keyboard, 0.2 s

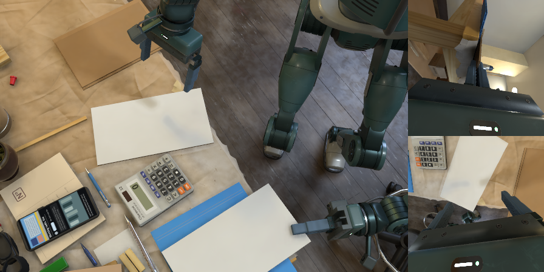R -84 780 513, -19 96 -18, -77 -3 63, 109. L 183 903 205, -99 -1 -15, 1 -100 -1, 3. Camera 911, -1 91 42, 100 1 0

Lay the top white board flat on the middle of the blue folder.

L> f3 x3
